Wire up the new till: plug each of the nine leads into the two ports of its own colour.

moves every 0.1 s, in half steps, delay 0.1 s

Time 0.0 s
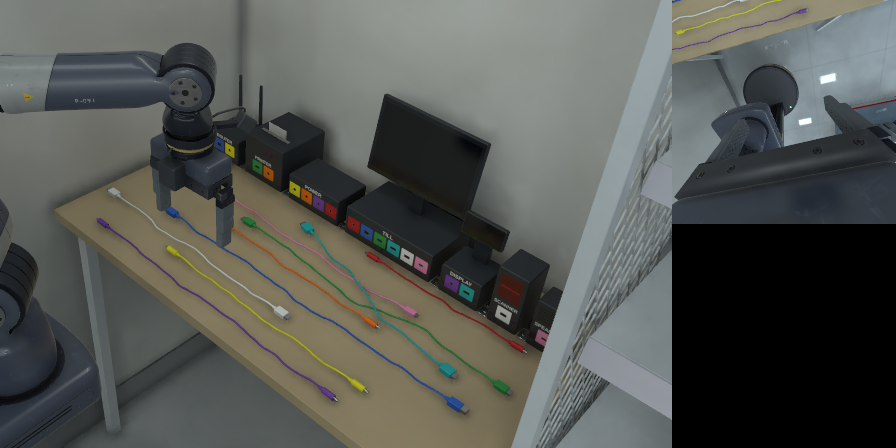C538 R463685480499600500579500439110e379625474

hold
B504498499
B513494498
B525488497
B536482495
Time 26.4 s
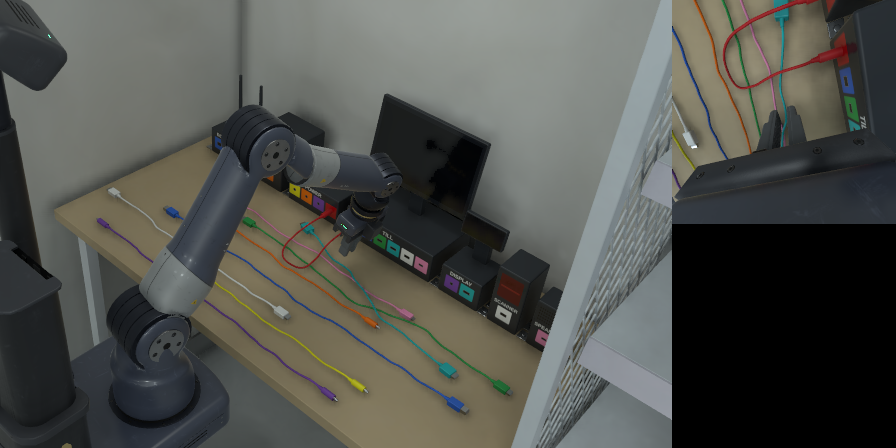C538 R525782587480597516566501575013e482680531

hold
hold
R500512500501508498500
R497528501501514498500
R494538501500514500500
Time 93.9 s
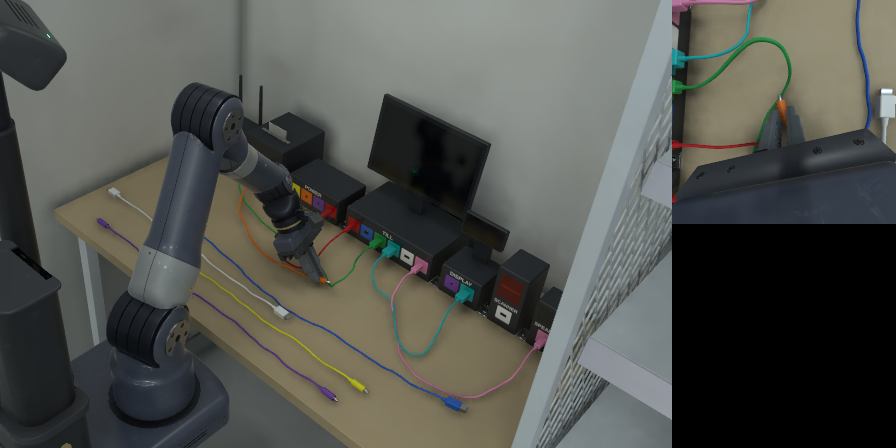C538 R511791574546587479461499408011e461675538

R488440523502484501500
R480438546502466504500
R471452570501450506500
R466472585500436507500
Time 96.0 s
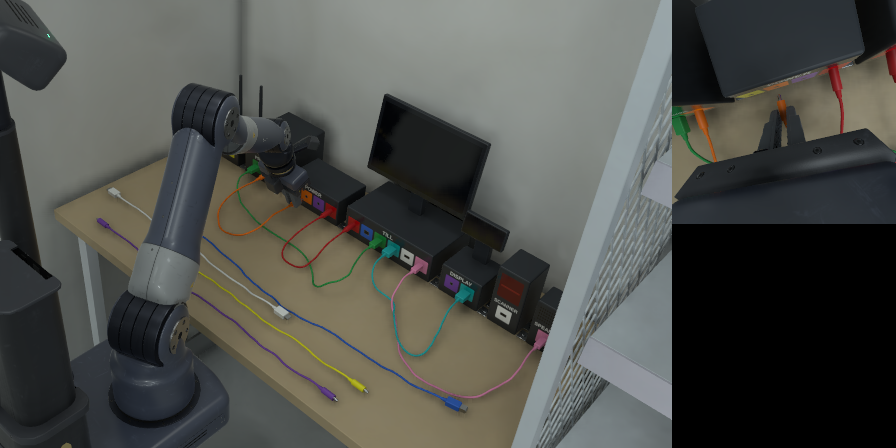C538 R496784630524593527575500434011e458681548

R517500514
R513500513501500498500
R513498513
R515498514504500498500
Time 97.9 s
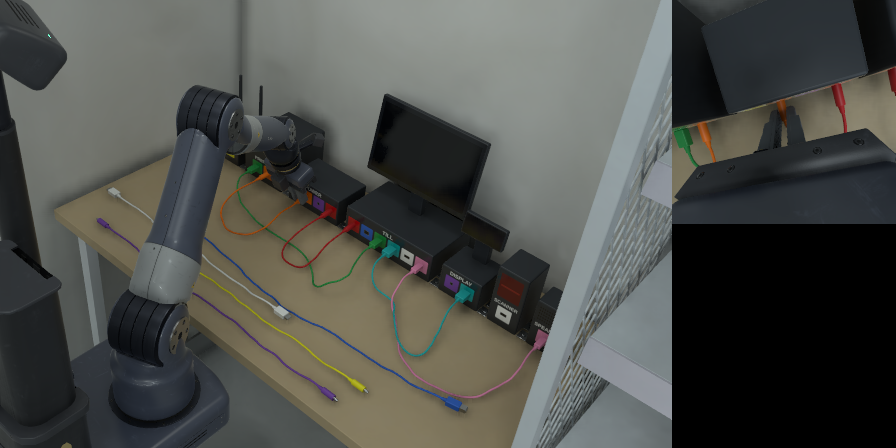C538 R499784634526592528576499434011e460683551

R503498502503500499500
R507498507505500496500
R512498510506500494500
R515498514
R518498516
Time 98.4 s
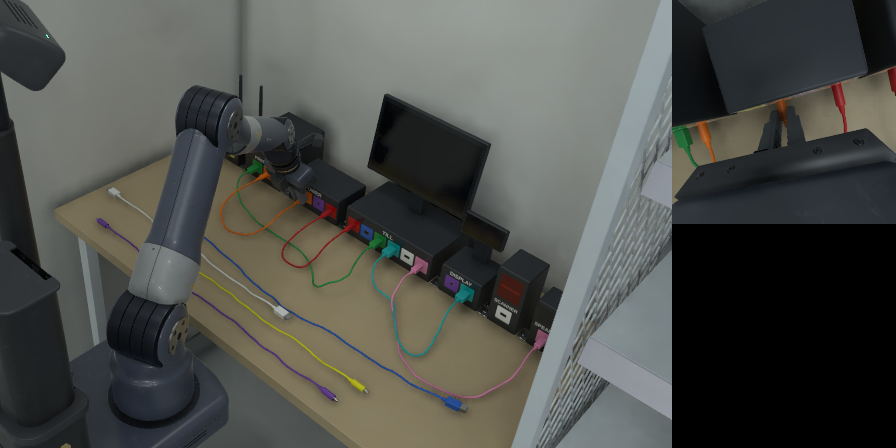C538 R499784634526592529576499434011e460683551

R517498518504500498500
hold
R515498517504500498500
R515498514504500498500
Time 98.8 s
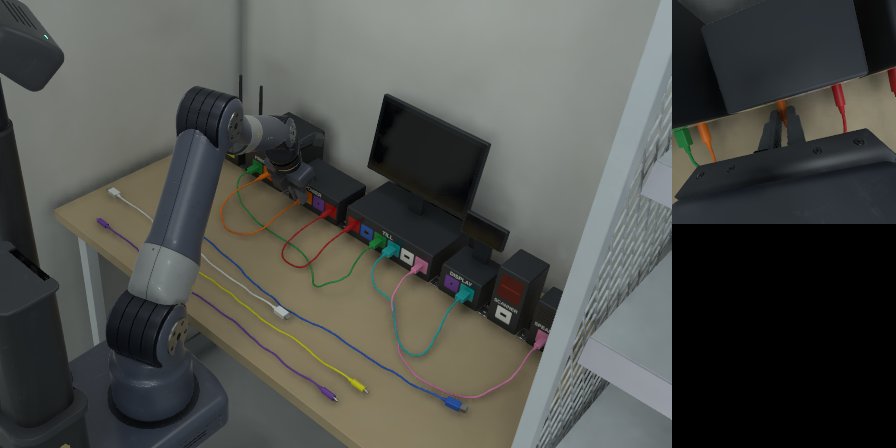C538 R499784634525593527575499434011e460684551

R511498512504500498500
R507498507
R505498503
R503498502
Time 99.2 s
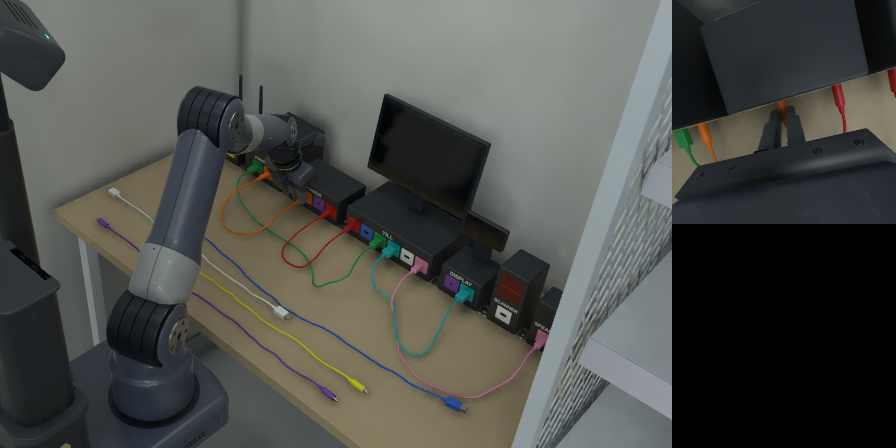C538 R499784634525593527575499434011e460683551

hold
hold
R503498499
R500498496
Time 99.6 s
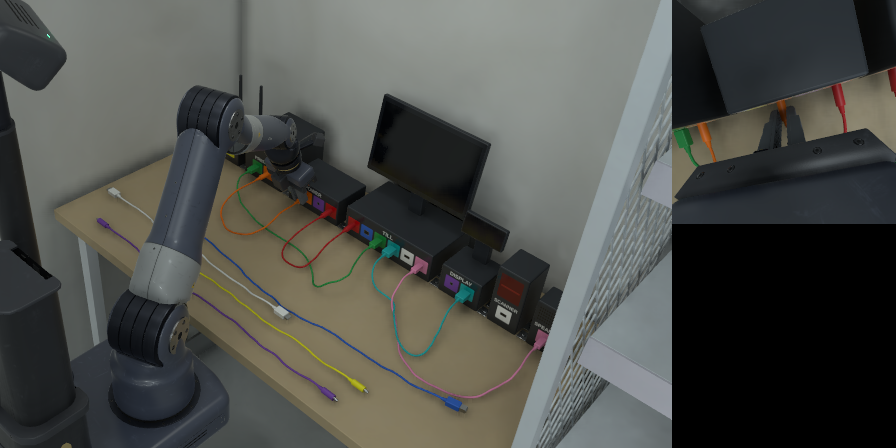C538 R499784634525593527575499434011e460683551

R499498494
hold
hold
R503498499
R507498504499500502511
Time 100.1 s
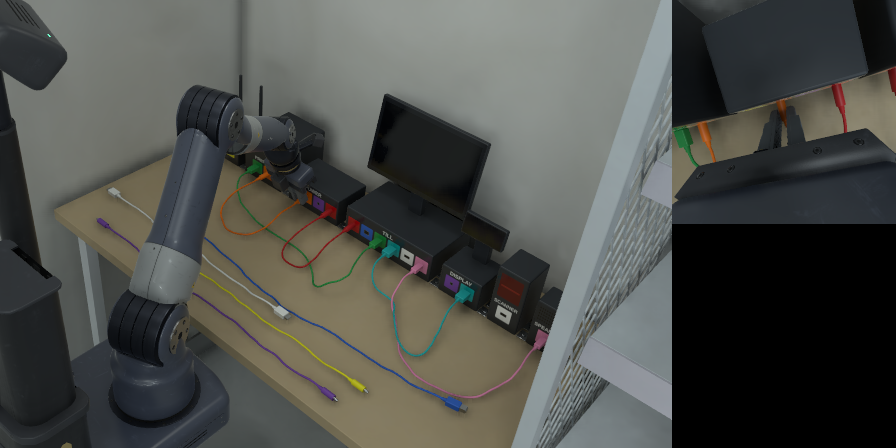C538 R499784634526592529576499435011e460683550

hold
R507498504
hold
hold
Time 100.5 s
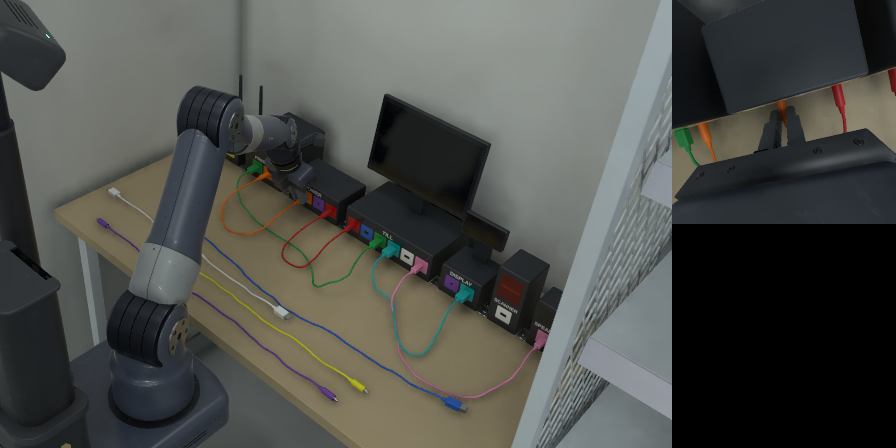C538 R499784634524593527576499435011e460683551

hold
hold
hold
R498494496
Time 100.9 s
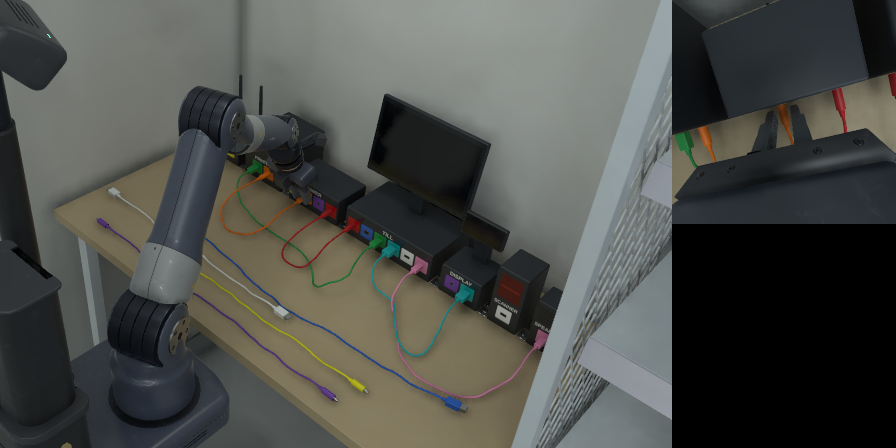C538 R500784634525593528576499434022e461684551

R492478490
R483458479
R464440460500498500500
R444438447500490500500
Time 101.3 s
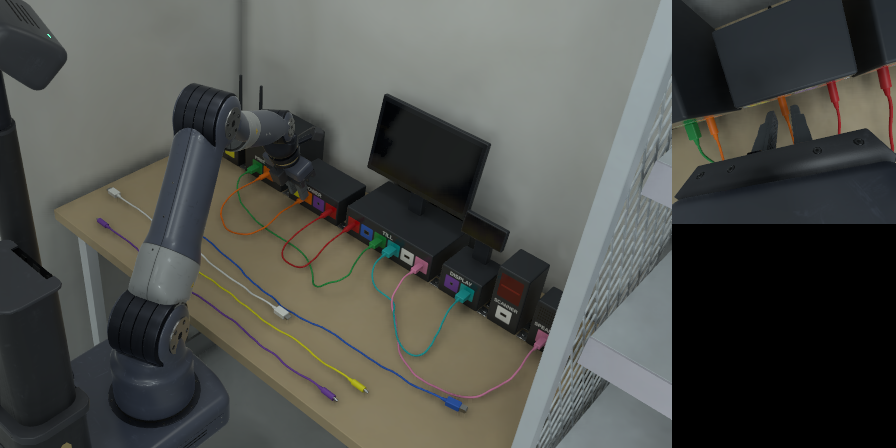C538 R497778632525593528576499435022e459681548

R420456455500466500500
R404482471500440500500
R402498482503428499500
R403504487503426499500
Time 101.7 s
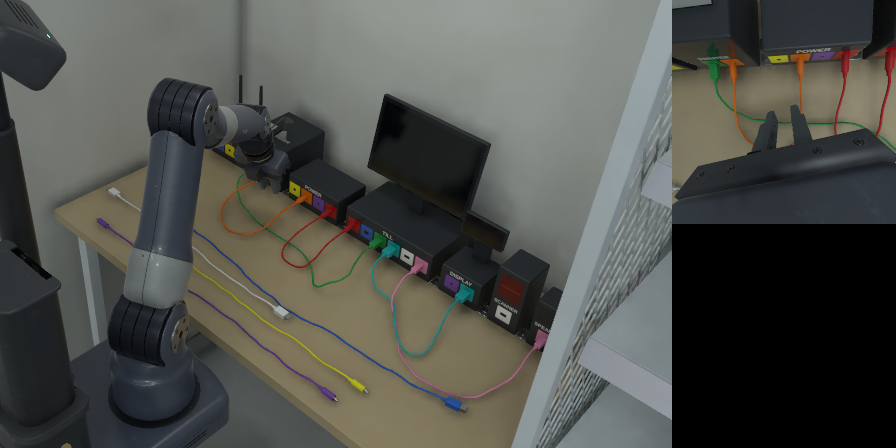C538 R477771623513592536595499468022e450671533

R404506490502426501500
R402506489502424501500
R403506487502424501500
R403506485502424501500
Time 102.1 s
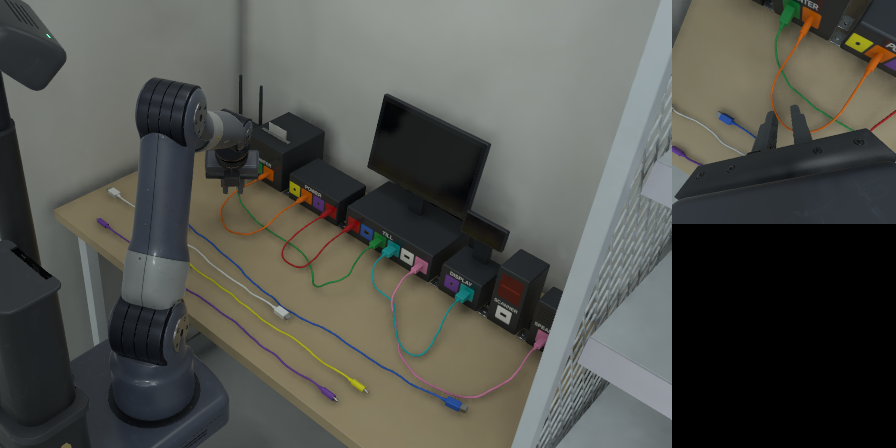C538 R456773620492592539597499522022e447669530

R403506485501424503500
R407508485501428503503
R421516489501442503500
R438526496502458501500
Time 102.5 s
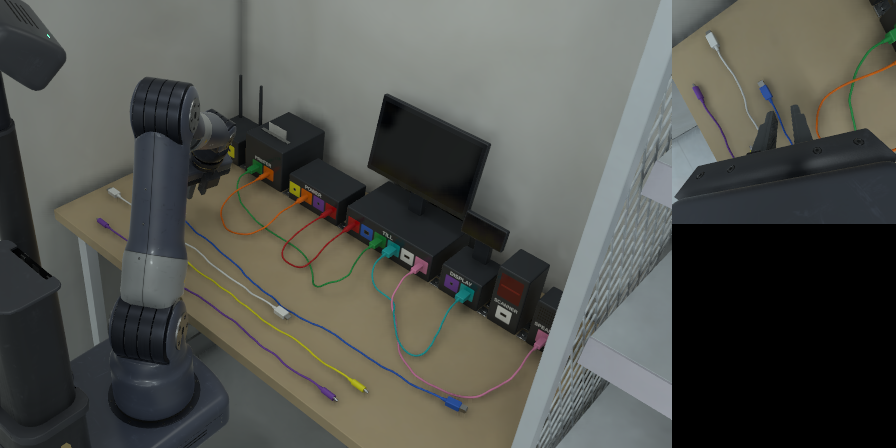C538 R438774618474591531577500564024e445670532

R463532502502476501500
R481530507
R495518504
hold
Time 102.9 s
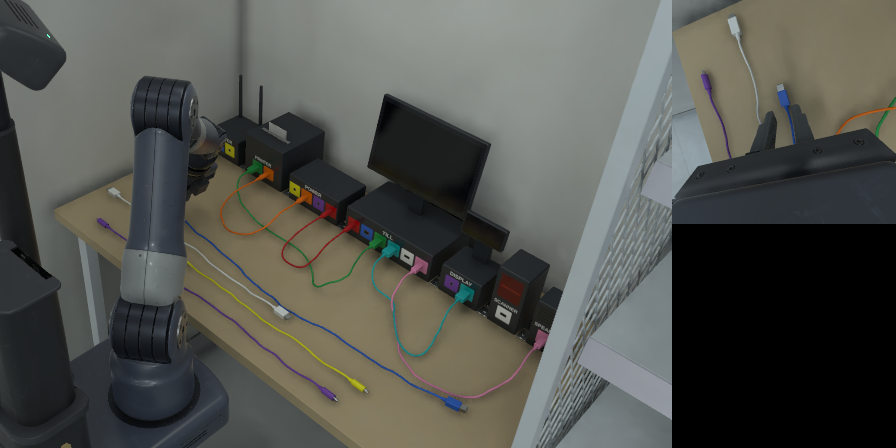C538 R431781618469591527567500575025e444672537

hold
R501498498
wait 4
R503498499
hold
hold
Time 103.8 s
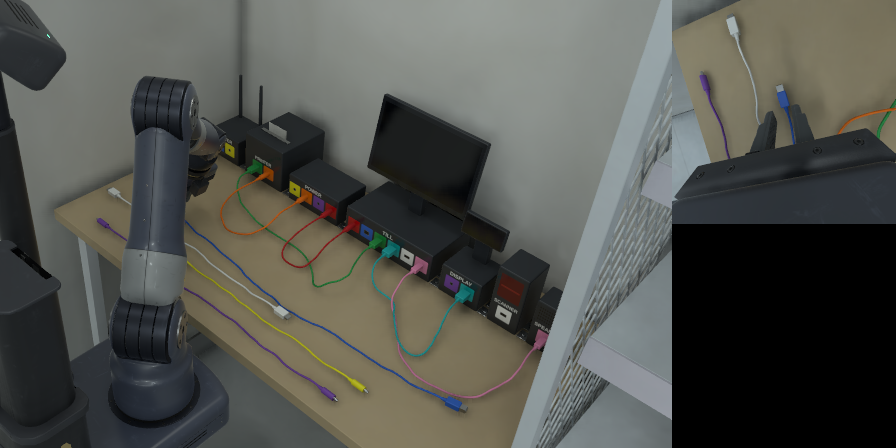C538 R431781619469591527567500574025e444673538

hold
R495514504500498500500
R490528508
R488538511499496502500
R485540512
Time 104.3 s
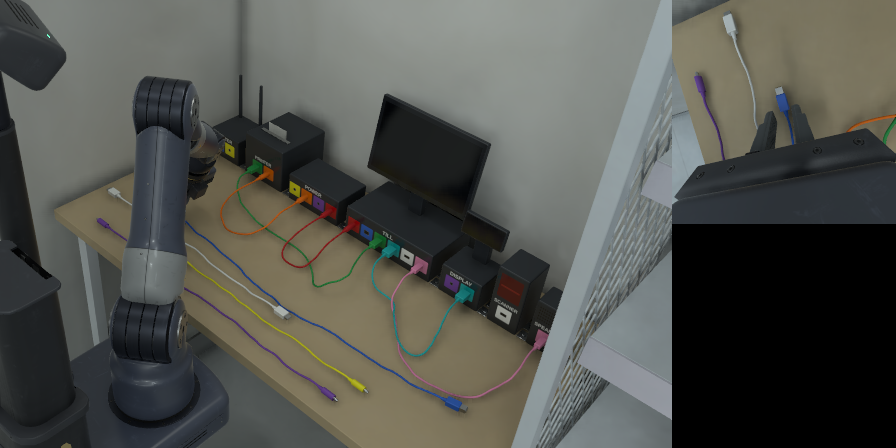C538 R430785620469591527566501575025e444674541

R487534508
R491524506500500500476
R498512503
hold
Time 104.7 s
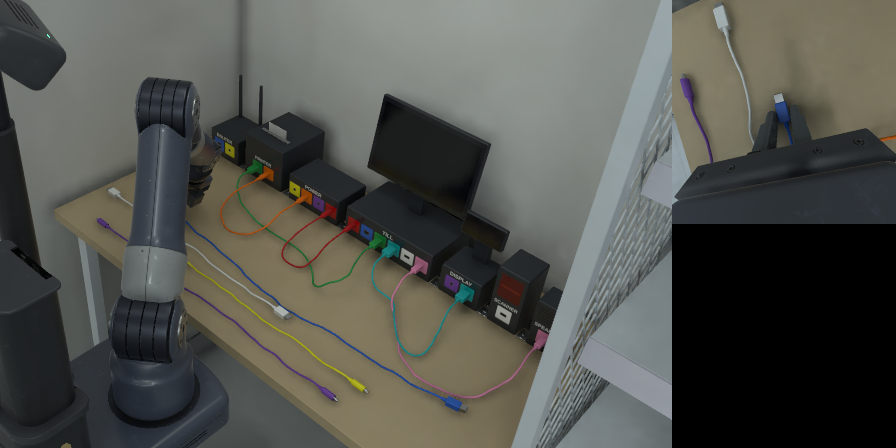C538 R427792622468591526565501576017e443678547

hold
R499500497
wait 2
R502478497
R503456499500502500500
R506438516503518499500
